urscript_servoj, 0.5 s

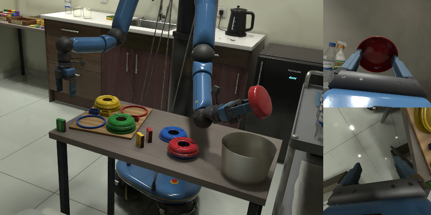R joints 0 17 79 0 -96 0, 539 -214 67, 0 0 -100, 0 100 0, 94. L joints 38 23 40 -135 -80 -49, 413 679 256, -6 84 54, 100 7 0, 84. Torso joints 729. Base. Camera 1424 1099 653, -72 -58 -38, -65 76 7
servoj([-0.0031, 0.2914, 1.3780, -0.0002, -1.6694, 0.0029]) # right
rq_move(0) # right
servoj([0.6705, 0.4023, 0.7011, -2.3525, -1.3885, -0.8479]) # left
rq_move(27) # left
set_torso([0.729])
set_base([0.000, 0.000, 0.0000])

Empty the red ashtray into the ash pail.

servoj([0.6722, 0.4226, 0.6572, -2.3692, -1.4229, -0.8334]) # left
rq_move(9) # left
set_base([0.000, 0.000, -0.0002])
